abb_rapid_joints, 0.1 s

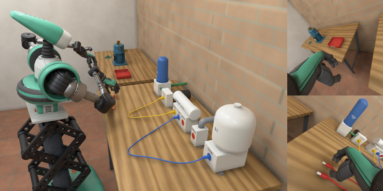R joints 56 1 -72 99 6 -108 91, 448 110 51, 9 8 -99, 94 -33 6, 30, tips 15 24 124, 24 69 125, 6 70 125, -10 40 66, -21 39 60. L joints 52 109 -51 129 65 -55 75, 423 425 151, 8 -12 -99, -82 -57 0, 30, tips 15 -24 124, 24 -69 125, 6 -69 125, -10 -40 66, -21 -39 60. Torso joints 241. Base. Camera -134 -1327 793, 45 77 -45, 86 -51 -1
T_ROB_R: MoveAbsJ [55.9,1.0,-72.3,98.6,6.1,-107.7,91.4], vmax, fine, tool0;
T_ROB_R: g_MoveTo 30.2;
T_ROB_R: Set_thumb [14.8,24.3,124.1];
T_ROB_R: Set_index [23.5,69.3,125.2];
T_ROB_R: Set_middle [6.0,69.7,124.9];
T_ROB_R: Set_ring [-9.9,40.0,66.0];
T_ROB_R: Set_little [-20.9,39.3,60.0];
T_ROB_L: MoveAbsJ [52.5,109.3,-51.2,129.0,64.9,-55.4,74.7], vmax, fine, tool0;
T_ROB_L: g_MoveTo 30.4;
T_ROB_L: Set_thumb [14.9,-23.8,124.1];
T_ROB_L: Set_index [23.7,-69.2,125.4];
T_ROB_L: Set_middle [6.4,-69.1,125.1];
T_ROB_L: Set_ring [-10.0,-40.2,66.0];
T_ROB_L: Set_little [-21.1,-39.3,59.7];
Set_torso [241.3];
Set_base [0.0,0.0,0.0];

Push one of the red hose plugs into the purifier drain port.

T_ROB_R: MoveAbsJ [55.7,0.9,-72.5,98.1,5.9,-107.1,91.4], vmax, fine, tool0;
T_ROB_R: g_MoveTo 28.3;
T_ROB_R: Set_thumb [14.8,26.3,124.0];
T_ROB_R: Set_index [23.5,68.3,125.2];
T_ROB_R: Set_middle [6.0,68.7,124.9];
T_ROB_R: Set_ring [-9.8,40.3,66.2];
T_ROB_R: Set_little [-20.6,39.4,60.1];
T_ROB_L: g_MoveTo 30.5;
T_ROB_L: Set_thumb [15.0,-23.5,124.4];
T_ROB_L: Set_index [23.3,-69.9,125.0];
T_ROB_L: Set_middle [6.4,-69.0,125.1];
T_ROB_L: Set_ring [-10.2,-40.3,65.5];
T_ROB_L: Set_little [-20.8,-39.4,59.9];
